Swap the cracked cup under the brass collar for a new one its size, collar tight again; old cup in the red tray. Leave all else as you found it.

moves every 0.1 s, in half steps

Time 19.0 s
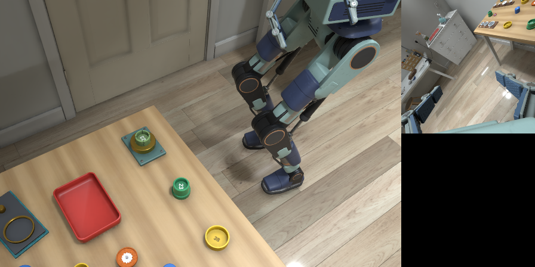C551 R568631423533561428409540492138e582514506

hold
B502502500
B507507500
B514514500
B521521500
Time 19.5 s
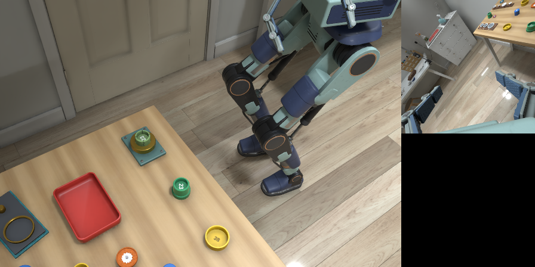C551 R566631418533561428409540492138e580514502

B527527500
B531531500
B533533500
B532533499
B531532499
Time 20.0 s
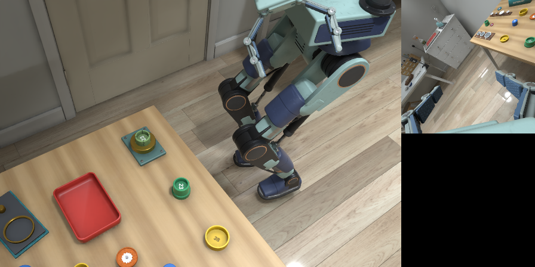C551 R553631397533561428409540492138e568514482

B528528500
B525524500
B519519500
B512512500
B505505500
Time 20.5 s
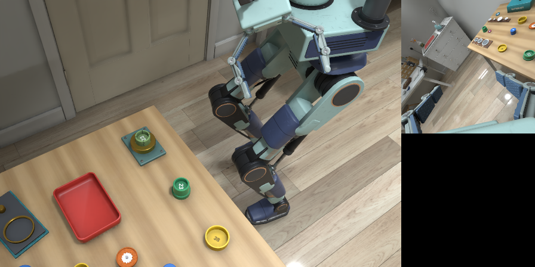C551 R546631384534561428409540492138e559514467

hold
hold
hold
hold
R471508502511508501500
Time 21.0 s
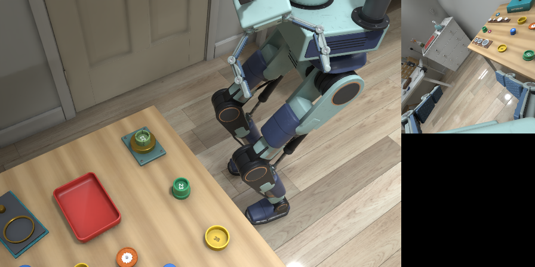C551 R545631385533561428409540493138e559514467

R441516506522516504500
R415524507531524506500
R397528510536532509500
R387530511536538511500
R383528512535540513500
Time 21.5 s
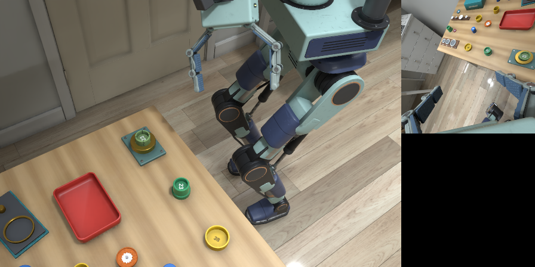C551 R520638387510582444410531529138e558515465

R383530512533542516500
R380532511532544518500
R384534510529544521500
R389538504528544519500
R407548493533542499500e487550373
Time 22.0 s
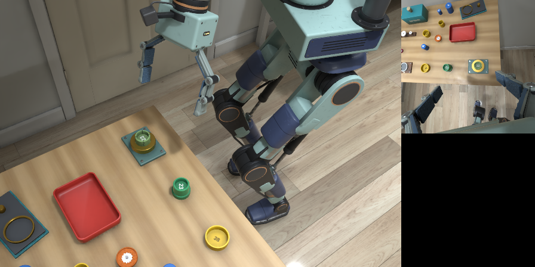C551 R489647389481594472427506568138e553519451

R425556486539536477500e478582342
R451552482537528471500e476596355
R472542483530520473500e476594386
R489524489516512483500e485564432
R494512493506506492500e495532468
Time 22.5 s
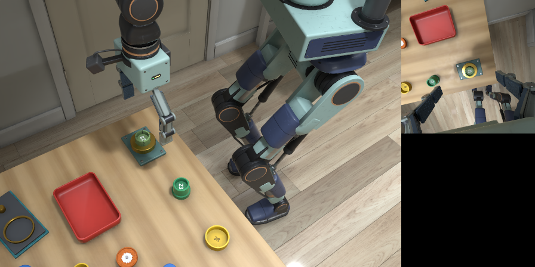C551 R479658385500600500443500582138e547541419

hold
hold
hold
R492522502500500500460
R486546502500500500460
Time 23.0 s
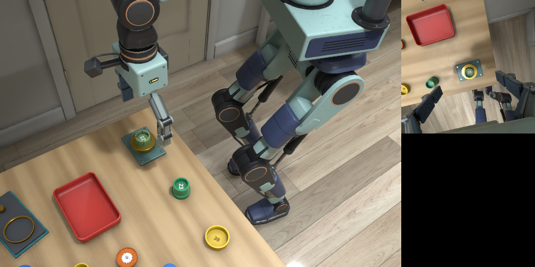C551 R478662385500600500443500582137e546543417

R485562500500500500460
R490560501501500502460
R496550501501500502460
R500534500500500500464
R500516500
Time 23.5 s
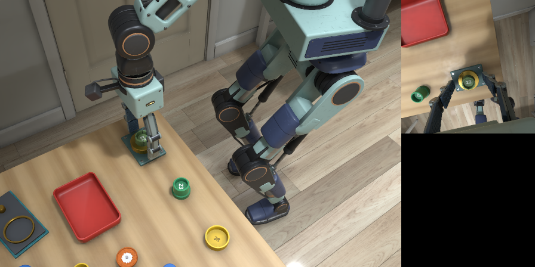C551 R476675385500600501443500582073e541551412

R498504501
hold
R500500500498500501460
R500500500500500500460
R500500500500500500460
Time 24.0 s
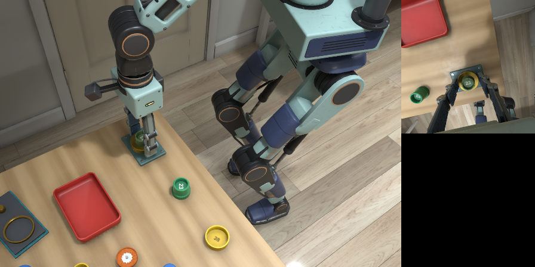C551 R476675385500600500443500582056e541551412

R502500499500500500460
R500500500500500500490
R500500500500500500490
R500500500500500500490
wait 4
R502500499500472500500
R502500499500442500500
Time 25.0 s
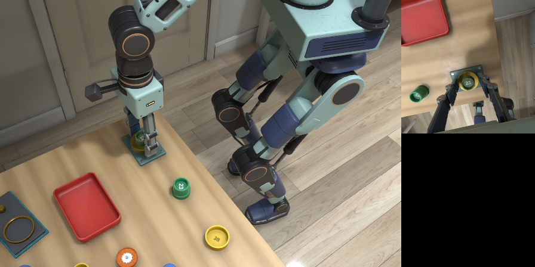C551 R476675385500600500437500578055e540551413

R500500500500416500500
R500500500500396500500
R500500500500390500500
R500500500500388500500
R500500500500390500500
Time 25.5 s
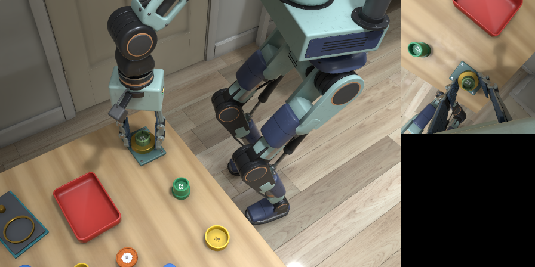C551 R476675385500600501400500496055e534548419

R500500500498390499500
R498500501498390499500
R498500499500390500500
R498498499500390500500
R498498499500392500500
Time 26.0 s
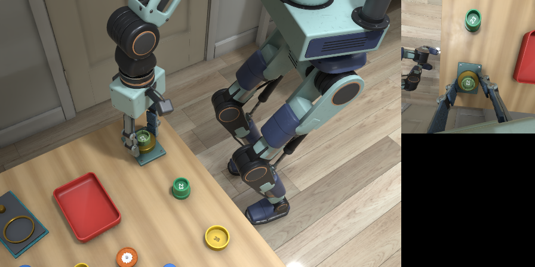C551 R476675385500600500453500412055e527546427

R498498499500388500500
R498498499500388500500
R497498497499392498500
R497498497500392500500
R497498497500390500500
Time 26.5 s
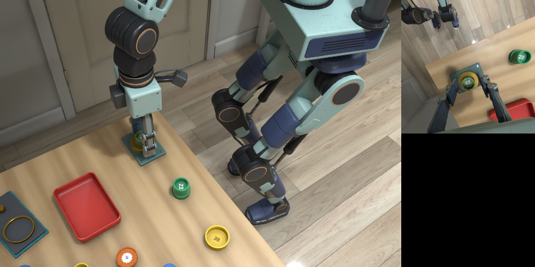C551 R476675386500600500553500415055e520546434

R497498497500390500500
R497498497498390501500
R497498497498390501500
R497498497498388501500
R498498494500388500500
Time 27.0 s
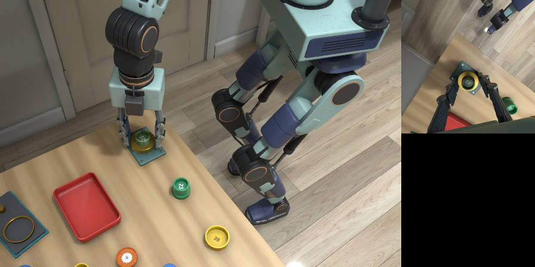C551 R476675386500600501600500503055e513547441

R498498494499388498500
R499498496498388499500
R499498496498390499500
R499498496499392498500
R499498496499390498500
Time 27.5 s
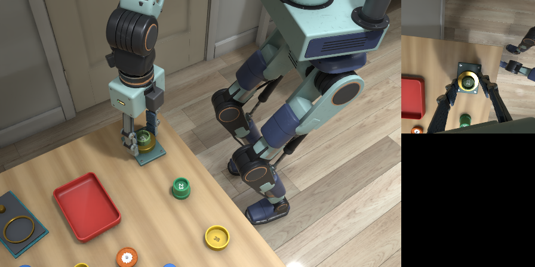C551 R476675386500600500548500588055e506551448

R499498496499388498500
R499498496500388500500
R499498496500388500500
R499498496500390500500
R499498496500396500500
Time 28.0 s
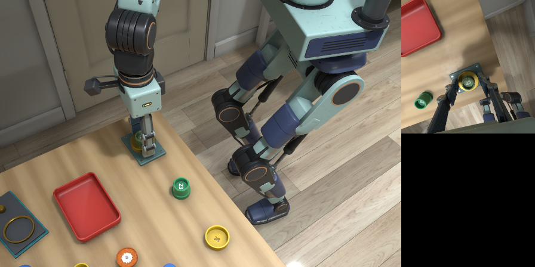C551 R476675385500600500447500585055e500557455

R499498498500428500500
R499498498500464500500
R499498498500488500500
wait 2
R500500500500500500500
hold
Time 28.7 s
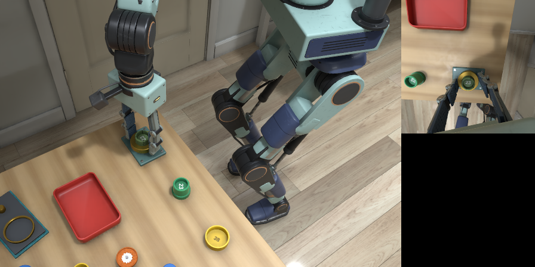C551 R476675385500600500421500561055e498559457

hold
hold
R500500500500500500500
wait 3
R500498500500528500512
R499498498500560500500
R499498498500584500500
R500500500500602500500
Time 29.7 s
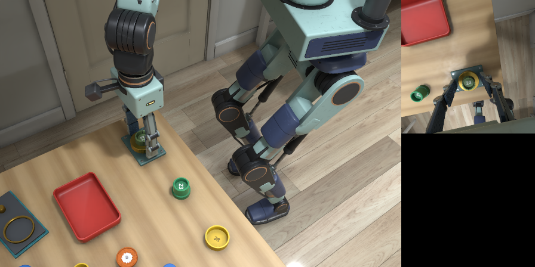C551 R476674385500600500449500586067e500556455

R501500502500608500500
R501500502500610500500
R500500500500612500500
R500500500500610500500
R500500500500610500500
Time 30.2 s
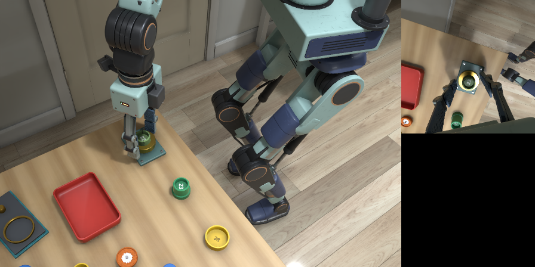C551 R476674385500600500548500588067e507551448

R500500500500612500500
R502500499500612500500
R500500500502608499500
R500500500502610499500
R500500500500610500500
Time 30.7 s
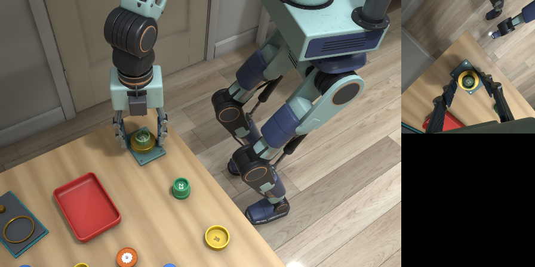C551 R476674385500600500600500502067e514547440

R500498500500610500500
R500500500500610500500
R500502500500610500500
R501500502500610500500
R501498502500610500500
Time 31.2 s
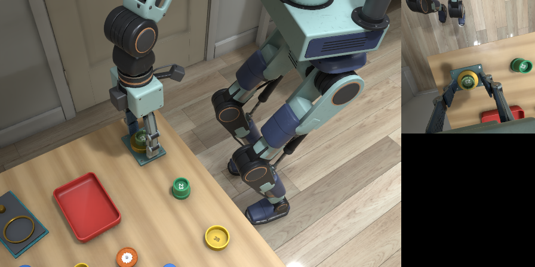C551 R476674385500600500551500414067e521545433

R500500500500610500500
R500500500502610499500
R500500500502610499500
R500500500500610500500
R500502500500610500500
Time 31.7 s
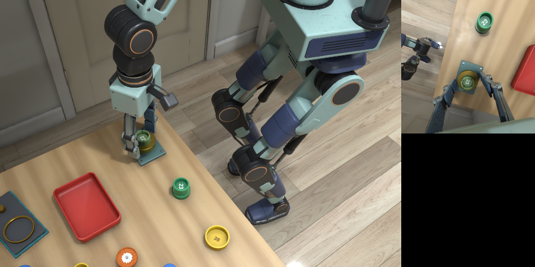C551 R476674385500600500452500412067e528546426

R500502500500612500500
R500500500502610499500
R501500502502610499500
R500500500501610502500
R500500500501610502500
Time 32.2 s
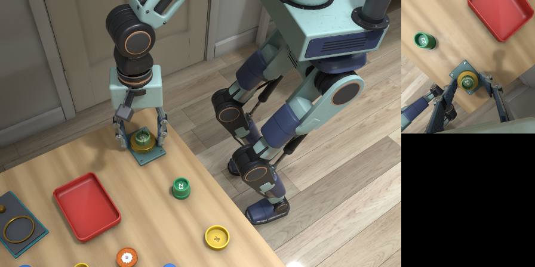C551 R476674385500600500400500499067e535548418

R500500500500608500500
R500502500500610500500
R500500500502604499479
R500500500502570499500
R500500500500530500500
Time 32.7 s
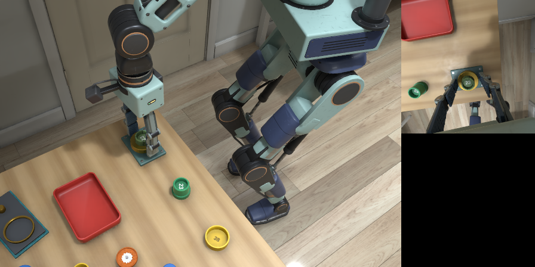C551 R476674385500600500438500578056e541552412

R500500500500486500500
R500500500500448500500
R500500500500418500500
R501500502500400500500
R501500502500390500500
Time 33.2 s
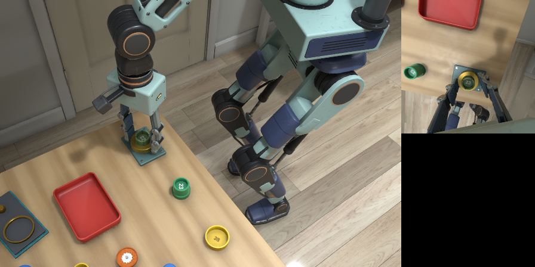C551 R476674385500600500407500537055e538549415

R499500502498388501500
R499500502498390501500
R498500501500390500500
R498500501500390500500
R498500501500388500500
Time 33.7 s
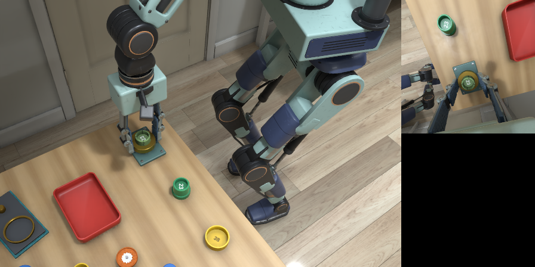C551 R476674385500600500421500438054e531546423

R498500501500390500500
R498502501500390500500
R496502501500388500500
R496502501499390498500
R496502499499390498500
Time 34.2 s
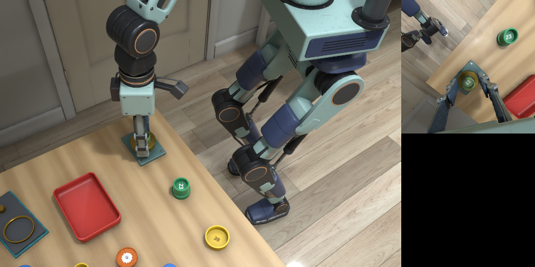C551 R476674385500600500515500401054e524545430

R498502499500390500500
R498502499498388501500
R498502499498388501500
R498502499498388501500
R498502499500392500500
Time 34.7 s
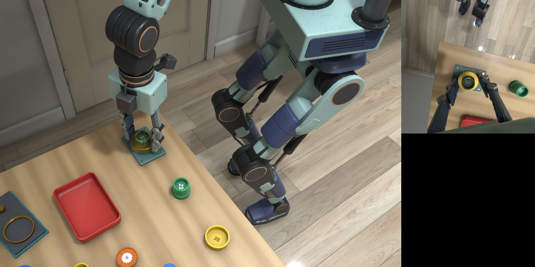C551 R476674386500600500593500463054e517546438

R498502499500390500500
R499502498499388498500
R499502498499390498500
R499502498499390498500
R499502498499392498500
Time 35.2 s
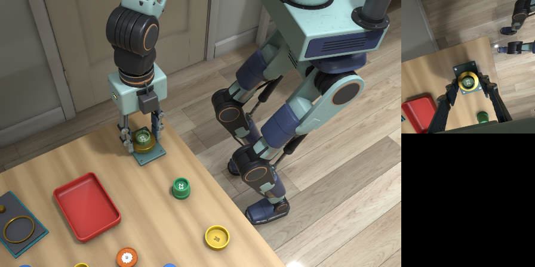C551 R476674386499600500578500562054e510548445

R499502498499390498500e467520532
R499502498500390500500
R499502498500390500500
R499502498502390499500
R500502500502390499500
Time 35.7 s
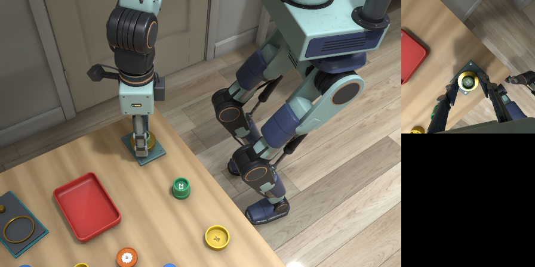C551 R476674385500600500486500599054e503553453

R500502500502390499500
R500502500502396499500
R500502500500428500500
R500502500500464500500
R500502500500486500500
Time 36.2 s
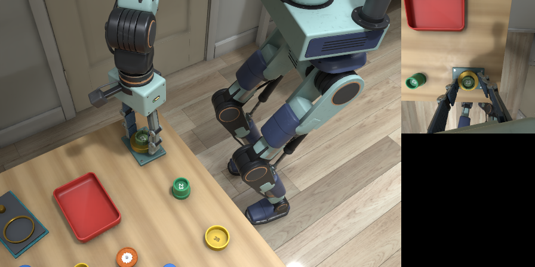C551 R476674385500600500422500562054e498558457

hold
hold
R500502500500528500513
R500502500500558500500
R500502500500584500500
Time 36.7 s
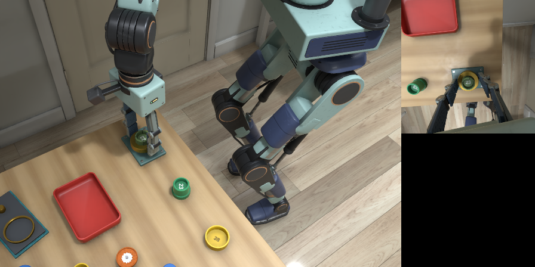C551 R476674385500600500435500576064e499557456

R500498500500602500500
R500498500500610500500
R500500500500610500500e521482479
R500500500500610500500
R500500500500612500500
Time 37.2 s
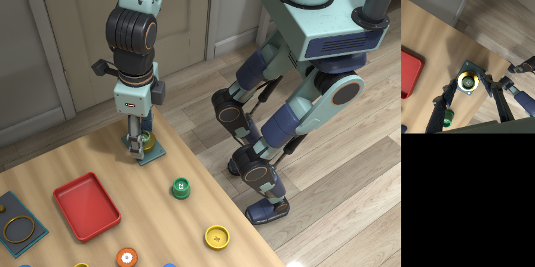C551 R476674386500600500529500596068e505551450

R502500499500612500500
R500500500500608500500
R500498500500610500500
R500498500500610500500
R500500500500612500500
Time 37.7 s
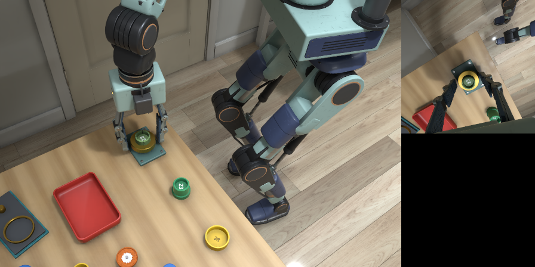C551 R476674385500600500598500522068e512547443

R500500500502610499500
R499500498500610500500
R500500500500610500500
R501500502500610500500
R500500500500610500500
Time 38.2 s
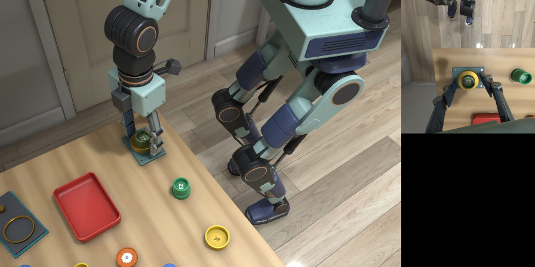C551 R476674385500600500568500427068e520545435

R500500500500610500500
R500500500500610500500
R500500500500610500500
R500500500500610500500
R500500500500610500500
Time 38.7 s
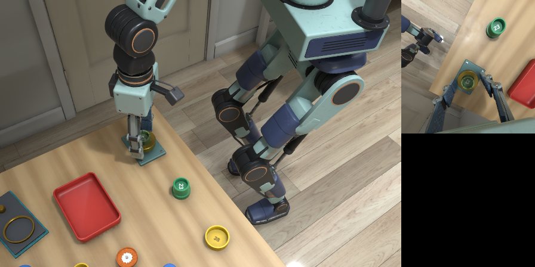C551 R476674385500600500471500404068e527545428

R500500500500612500500
R500500500502610499500
R500500500502610499500
R500502500500612500500
R501502502500610500500
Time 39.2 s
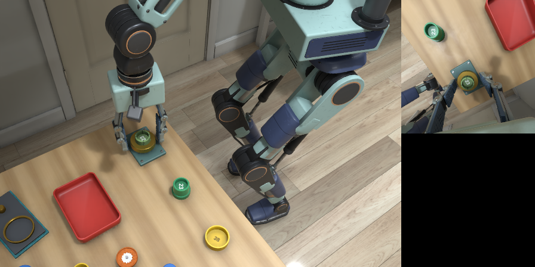C551 R476674385500600500403500477068e534547420

R501500502500610500500
R500500500500610500500
R500500500502610499500
R500500500502602499478
R499500498501570502500
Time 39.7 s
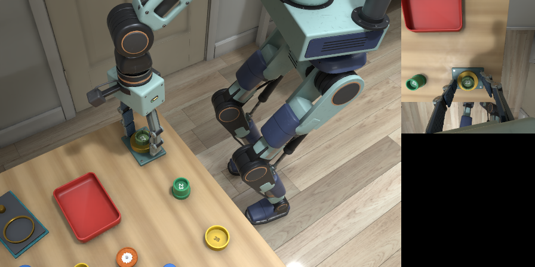C551 R476674385500600500430500572065e540551413

R500500500501530502500
R500500500500486500500
R500500500500450500500
R500500500500420500500
R500500500500402500500
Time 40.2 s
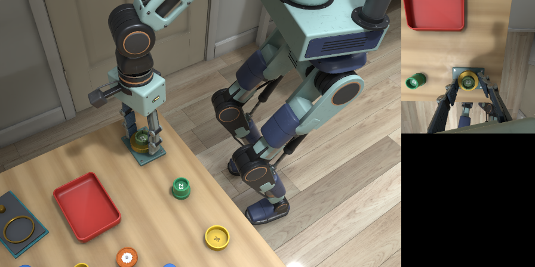C551 R476674385500600500417500556055e539550414

R498500501500394500500
R498500501500394500500
R498500501500394500500
R498500501500392500500
R498500501500394500500
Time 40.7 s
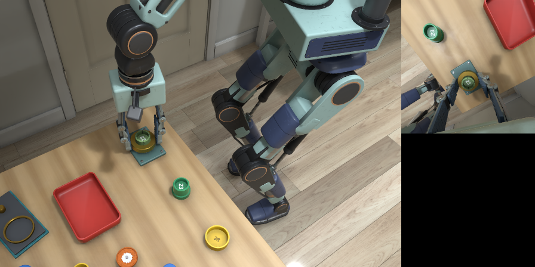C551 R476674385500600501408500460055e533547421

R498500501498394501500
R498500501498394499500
R498500501500394500500
R498498501500394500500
R498498501500394500500
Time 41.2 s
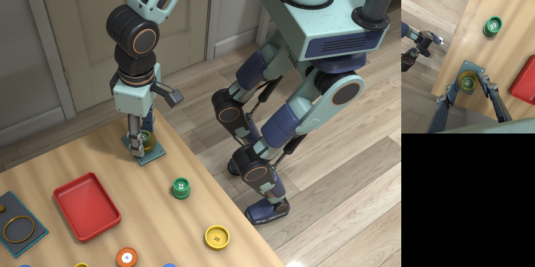C551 R476674385500600500484500401055e526545428

R498498501500394500500
R498498499500392500500
R498498499500394500500
R498498499500394500500
R498498499500394500500
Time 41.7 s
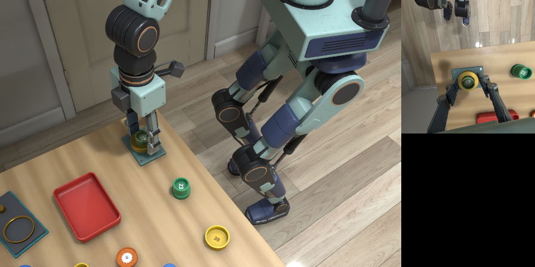C551 R476674386500600500575500434055e519545436

R498498499500396500500
R498498499500394500500
R499498498500394500500
R499498498499394498500
R499498498499396498500
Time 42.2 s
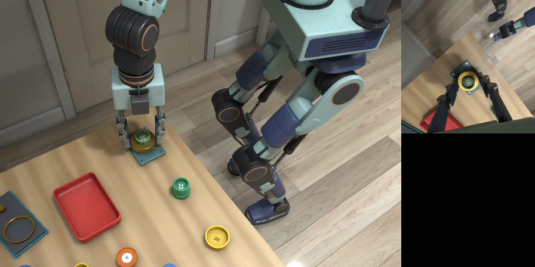C551 R476674386500600501596500527055e513547442

R499498498499394498500
R499498498499394498500
R499498498499394498500
R499498498499396498500
R500496500500394500500e471522531
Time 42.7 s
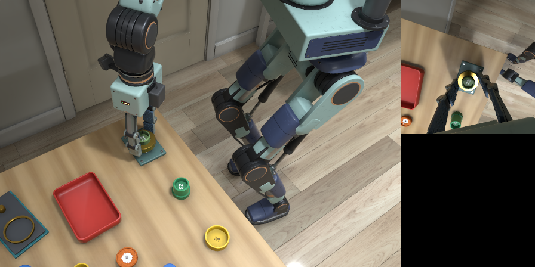C551 R476674386500600500529500596055e506551450

R500496500500394500500
R500494500500394500500
R500494500500394500500
R502494499502394499500
R502498499502400499500
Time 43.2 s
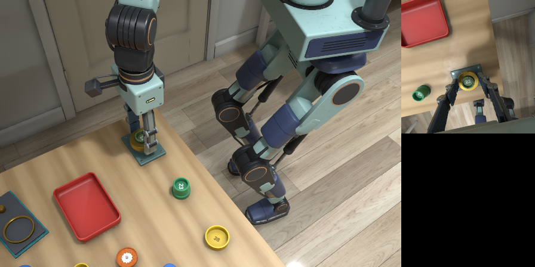C551 R476673385499600500435500576055e499556457

R502498499500430500500
R501498502499464498500
R501500502499486498500
R500500500
hold
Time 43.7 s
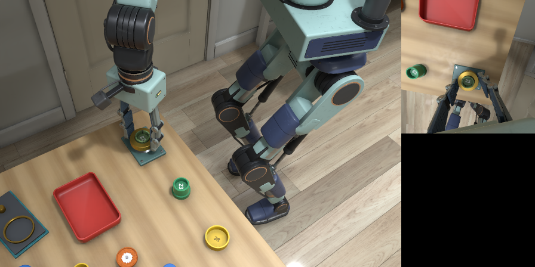C551 R476673386500600500413500549055e497559459

hold
R500488500
R500474500
R500466500
R500464500
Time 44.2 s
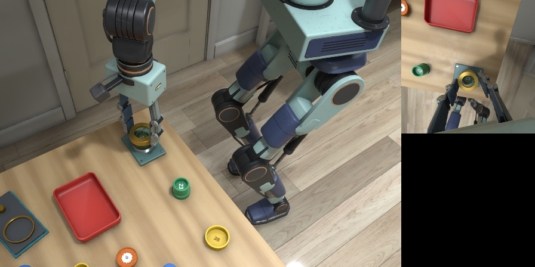C551 R476667386500600500413500549055e499556460

R500474500
R500486500
R500496500
hold
hold
R501498481500502500500
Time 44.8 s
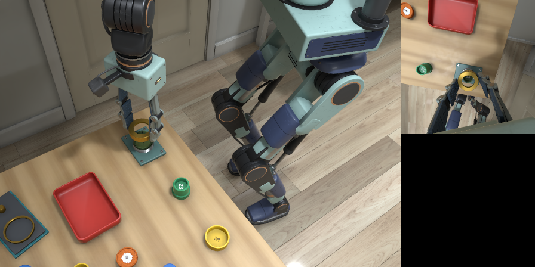C551 R476664385500600500413500549055e500555460

R504496462500506500500
R506496440501508502500
R505494430501510502500
R505494415500514500500
R506500409500514500500
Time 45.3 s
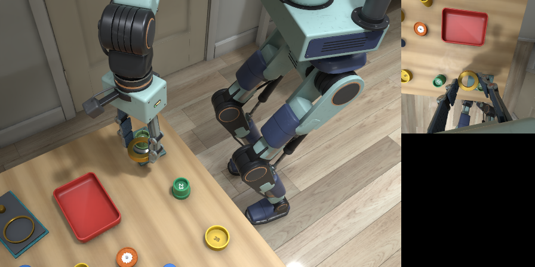C551 R477663369501600500418500557055e501560447

R504526426499510502500
R504548447499508502500
R501554475498504501500
R500550492
R500538500
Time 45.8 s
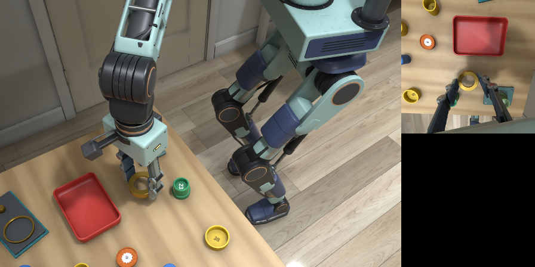C551 R478674357500600501421500562055e502571434

R500526500498500501515
R500510500
R501502502500500500500
hold
R500500500
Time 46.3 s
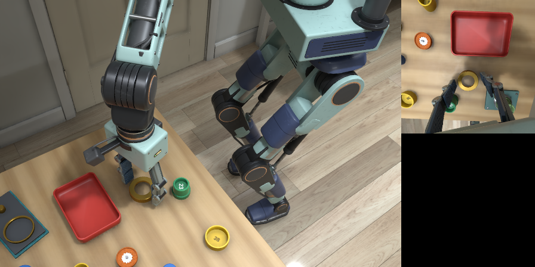C551 R478678357500600500421500562070e501573434

hold
hold
R500478500
R501456502500500500482
R499440513499502502500
R501442527497506505500e503448541
